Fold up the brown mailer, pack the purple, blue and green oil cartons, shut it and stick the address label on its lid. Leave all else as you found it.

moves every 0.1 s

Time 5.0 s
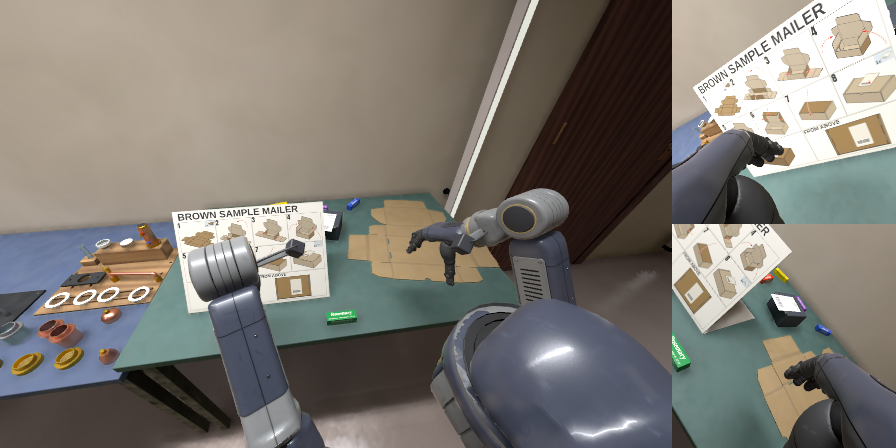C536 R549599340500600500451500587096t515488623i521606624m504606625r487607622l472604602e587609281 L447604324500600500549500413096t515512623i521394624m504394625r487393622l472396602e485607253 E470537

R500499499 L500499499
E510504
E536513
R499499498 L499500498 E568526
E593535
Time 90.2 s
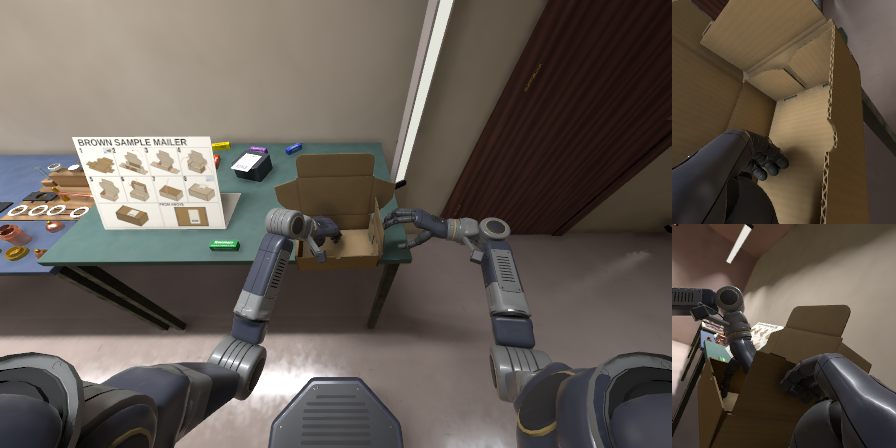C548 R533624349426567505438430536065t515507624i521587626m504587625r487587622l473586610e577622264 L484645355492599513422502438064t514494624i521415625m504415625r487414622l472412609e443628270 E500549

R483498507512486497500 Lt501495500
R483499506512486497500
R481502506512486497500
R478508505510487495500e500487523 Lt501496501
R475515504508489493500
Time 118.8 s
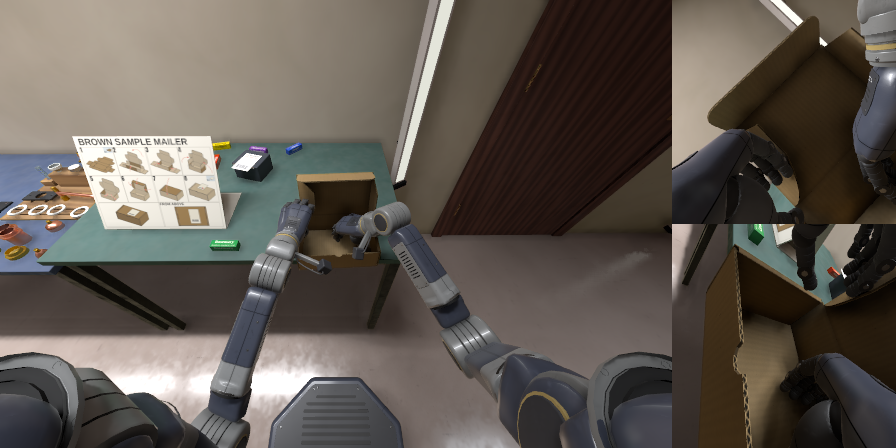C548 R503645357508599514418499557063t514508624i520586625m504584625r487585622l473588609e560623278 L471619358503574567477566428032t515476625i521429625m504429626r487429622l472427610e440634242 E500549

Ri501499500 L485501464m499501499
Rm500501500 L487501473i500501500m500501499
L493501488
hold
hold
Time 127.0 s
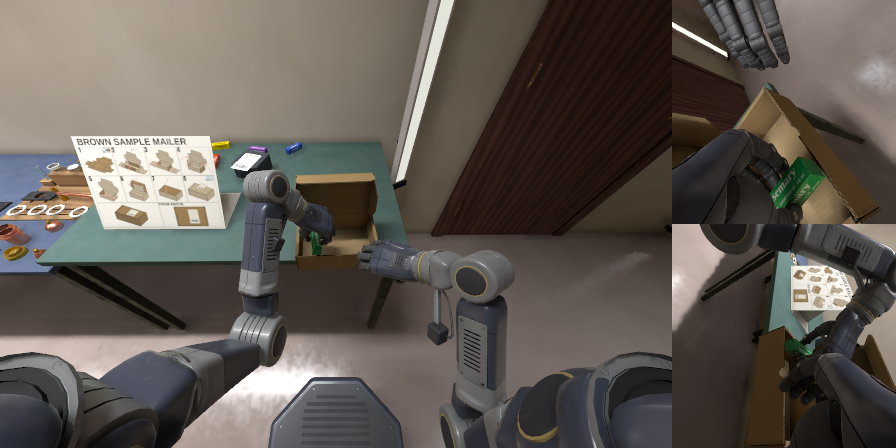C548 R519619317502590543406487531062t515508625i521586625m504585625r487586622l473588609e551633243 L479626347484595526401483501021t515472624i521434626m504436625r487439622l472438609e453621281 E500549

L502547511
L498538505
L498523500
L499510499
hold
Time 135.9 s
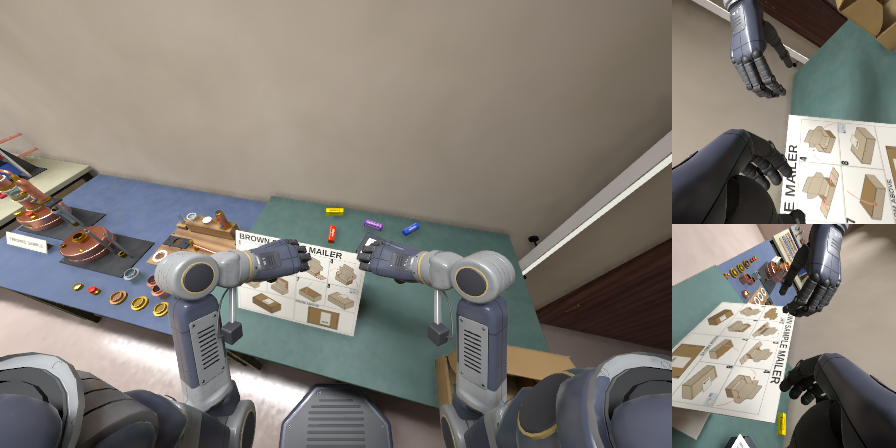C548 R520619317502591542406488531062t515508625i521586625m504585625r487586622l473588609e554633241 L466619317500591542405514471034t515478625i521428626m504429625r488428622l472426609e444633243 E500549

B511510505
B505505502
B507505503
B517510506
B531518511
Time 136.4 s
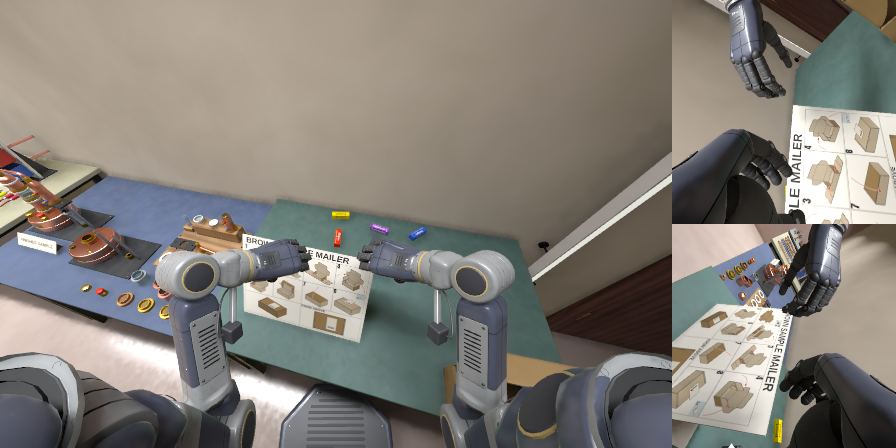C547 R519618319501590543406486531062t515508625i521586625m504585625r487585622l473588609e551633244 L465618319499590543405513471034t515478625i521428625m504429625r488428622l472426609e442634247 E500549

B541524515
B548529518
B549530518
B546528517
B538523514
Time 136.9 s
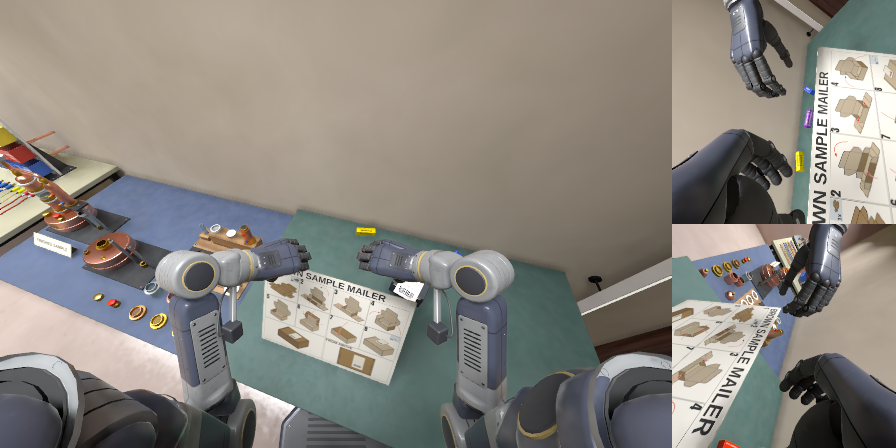C548 R520619317502591542406488531062t515508625i521586625m504585625r487586622l473588609e555633239 L466619317500591542405514471034t515478625i521428625m504429625r488428622l472426609e445633242 E500549

B528517511
B515509506
hold
hold
hold
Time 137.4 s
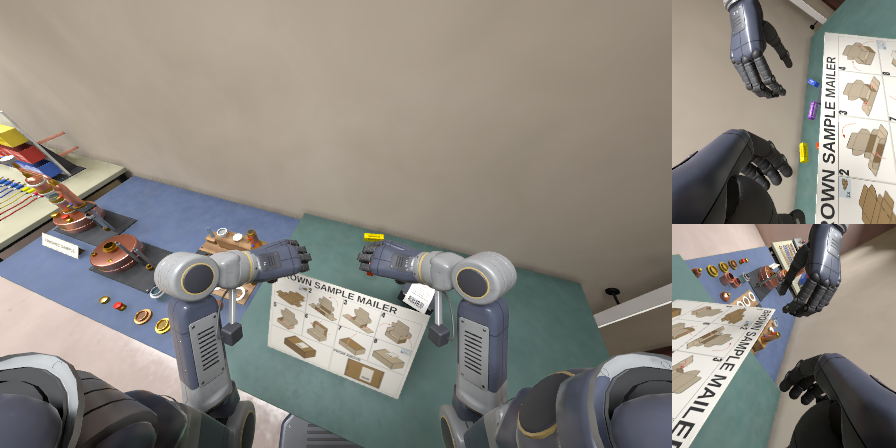C548 R519619317502590543406487531062t515508625i521586625m504585625r487586622l473588609e551633243 L465618318500591542405513471034t515478625i521428625m504429625r488428622l472426609e442633245 E500549

hold
hold
hold
hold
hold
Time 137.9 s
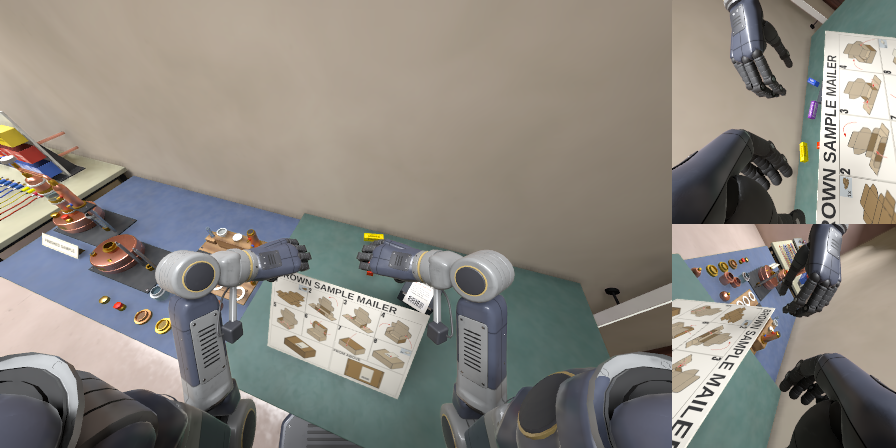C548 R519619317502591542406487531062t515508625i521586625m504585625r487586622l473588609e552633243 L465619318500591542405513471034t515478625i521428625m504429625r488428622l472426609e443633245 E500549

hold
hold
R517509508501503498500t500503500i500497500m500499500r500498500l500498500
R535518518502506496500t501510499i500494500m500497499
R542522520502507496500t500504500i500497501m500498500
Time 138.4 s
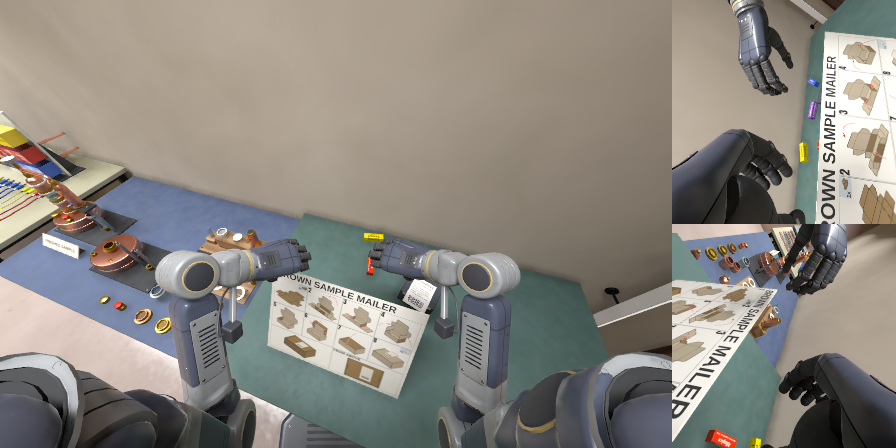C548 R529624322507590544407490536054t515514624i521582625m504583625r487584622l473586609e550633241 L465619318500591542405513471034t515478625i521428626m504429625r488428622l472426609e443633245 E500549

R543521520502507495500t500499500i500501500
R542521519502507495500i500502500
R542520519502507495500
R542520520502507495500
R542521520502507495500t500499500
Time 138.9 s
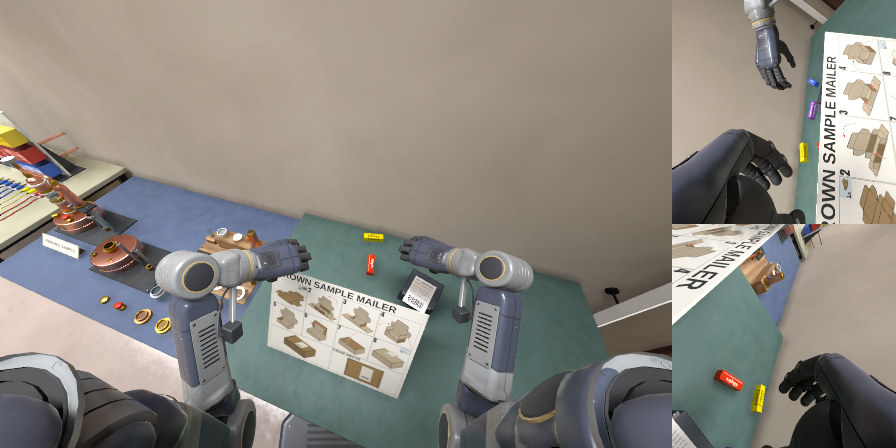C548 R553636334521587545412497547058t515511624i521583625m504583625r487584622l473586609e550633241 L465618318500591542405513471034t515478625i521428625m504429625r488428622l472426609e443633245 E500549

R541521520502507495500
R541520519502508495500
R541520519503508495500
R541521520503507495500
R541521520502507495500
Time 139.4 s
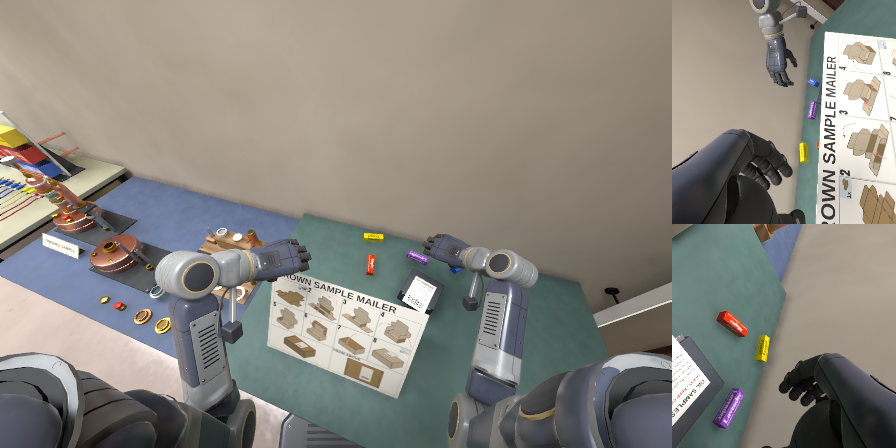C548 R576647345534583544419502559058t515510624i521583625m504583625r487584622l473586609e555633244 L465618318500591542405513471034t515478625i521428625m504429625r488428622l472426609e442633245 E500549

R541520520502507495500e519496508
R541520520502507495500e520495508
R541520520503507495500
R540520520503507495500
R540521520502507495500
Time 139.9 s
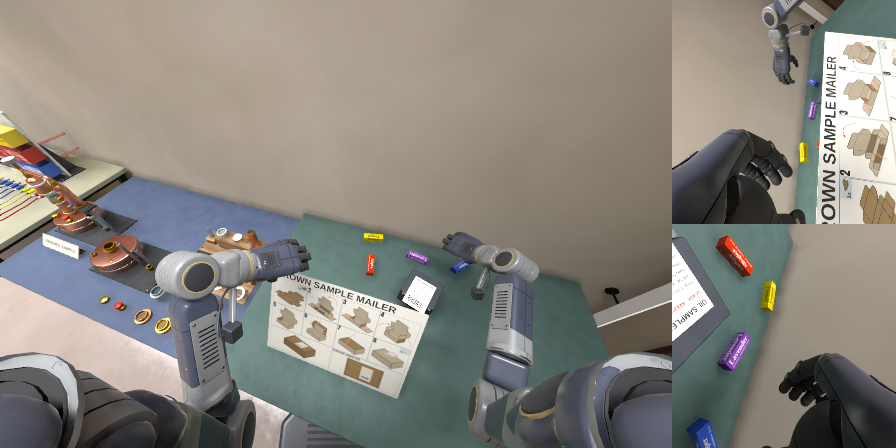C548 R597658355546578542427506569058t515510624i521583625m504583625r487584622l473586609e565630249 L465619318500591542405513471034t515478625i521428626m504429625r488428622l472426609e442633245 E500549

R541521520502507495500
R541520521503507495500
R540520521503507495500
R537518519502506496500
R522511511501504497500
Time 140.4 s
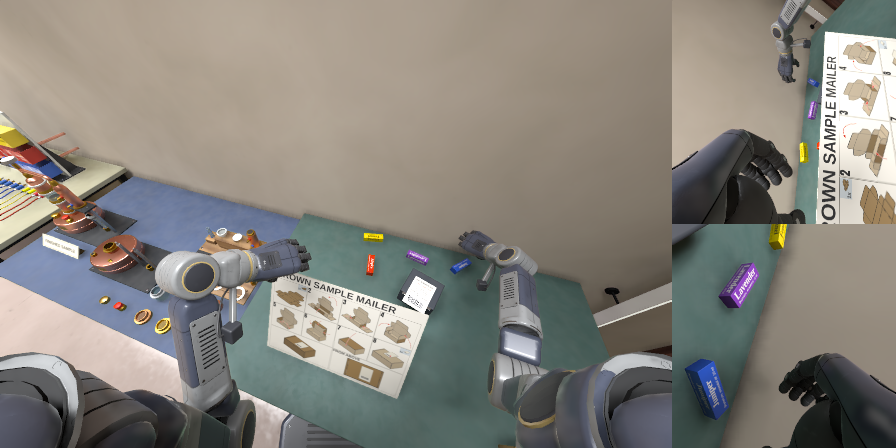C548 R622670366558573537438510578058t515510624i521583625m504583625r487584622l473586609e575624259 L465619318500591542405513471034t515478625i521428625m504429625r488428622l472426609e442633245 E500549

hold
R498499499
hold
R498501499t500504500i500496500m500496500r500496500l500496500
R496516500501502500500t500505500i500495500m500495500r500495500l500495500
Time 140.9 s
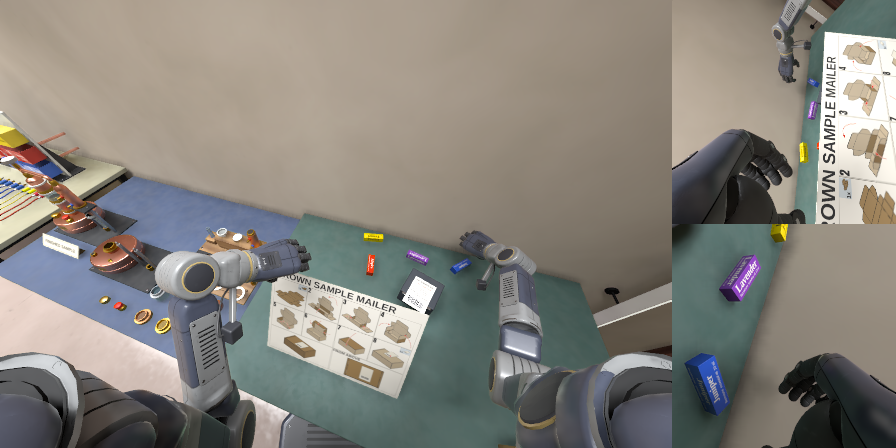C548 R623671367559572537439510579054t515512624i521581625m504581625r487582622l473584609e576624260 L465619318500591542405513471034t515478625i521428625m504429625r488428622l472426609e442633245 E500549

R494531500501504500500i500495500m500495500r500495500
R492538499500506500500t500504500i500495500m500495500r500495500l499496500
R493537498500506500500t500504500i500495500m500495500r500495500l499496500
R495531498t500504500i500495500m500495500r500495500l500495500
R498524499t500504500i500495500m500495500r500495500l500495500
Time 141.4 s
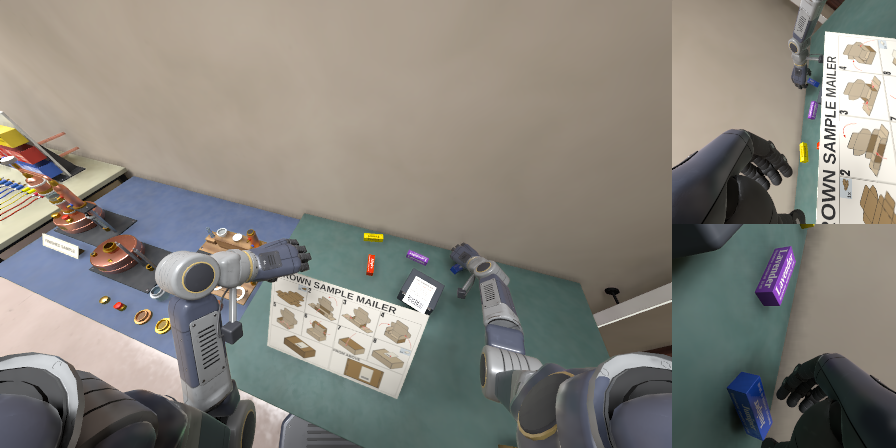C548 R620690366562572532446510583040t515518624i521573625m504573625r487574622l472577609e573624263 L465619318500591542405513471034t515478625i521428626m504429625r488428622l472426609e442633245 E500549

R499521500t500504500i500495500m500495500r500494500l500495500
R499520499t500504500i500495500m500495500r500494500l500495500
R500511499t500505500i500495500m500495500r500494500l500495500
Rt500505500i500495500m500495500r500494500l500495500
Rt500505500i500495500m500495500r500494500l500495500
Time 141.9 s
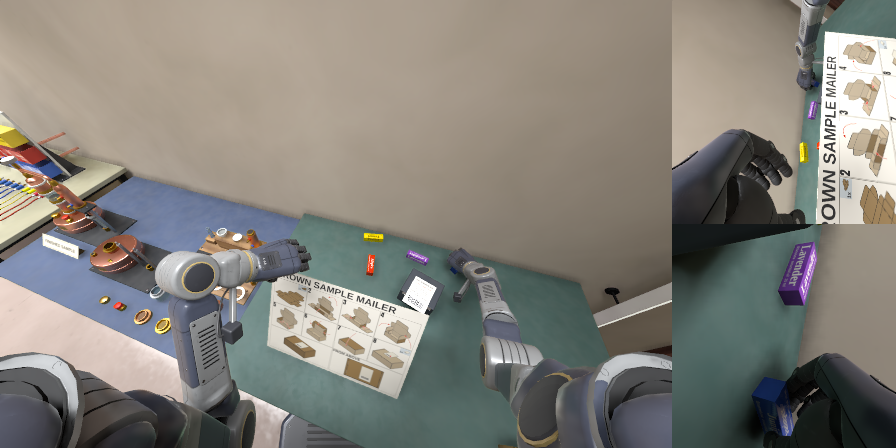C548 R620697366562572532446510583026t515525625i521566625m504565626r487564622l472569609e574622267 L465619318500591542405513471034t515478625i521428625m504429625r488428622l472426609e442633245 E500549

Rt500505500i500495500m500495500r500494500l500495500
R499499499t499500500i500499500m500495500r500494500l500495500
Rm500494500r500494500l500495500
Rt500506498i500497499m500499499r500498500l500495500
Rt501512498i500495499l500496500
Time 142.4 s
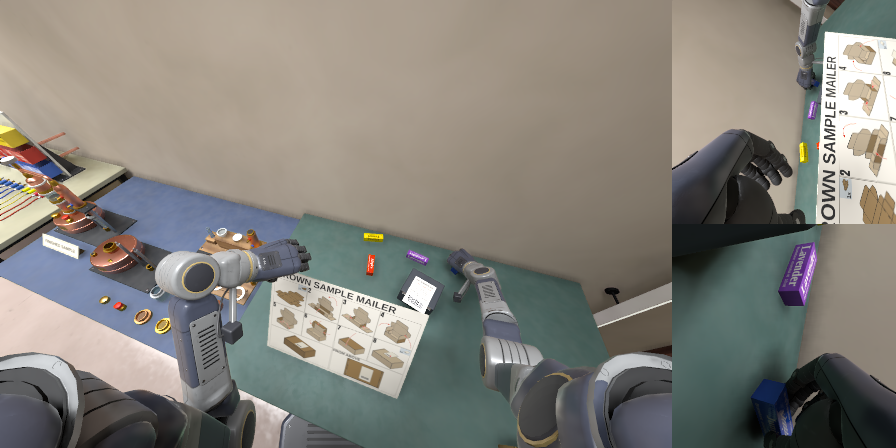C548 R620697366562572532446510583023t515525625i521564625m504562626r487557622l472561609e574622267 L465619318500591542405513471034t515478625i521428626m504429625r488428622l472426609e442633245 E500549

R499498499t501516496i500493498m500499498
Rt501514497m500497498
R499498499i500492498m500495498r500499500l500499500
Rt501508499i500493499m500496499
Rt501508498
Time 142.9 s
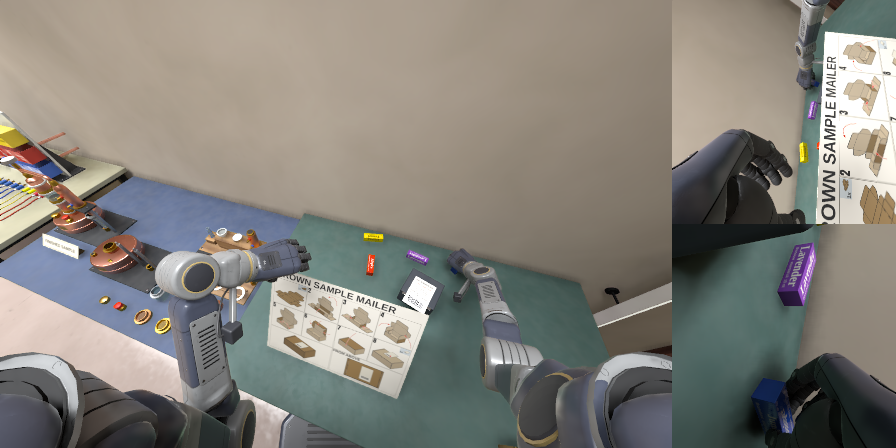C548 R620697366562572532446510583022t515527624i521564626m504563625r487557622l472559609e574623267 L465619318500591542405513471034t515478625i521428625m504429625r488428622l472426609e442633245 E500549

Rt501509498
R499488499
R500470500
R501455501
R503448502t502511498i499494498
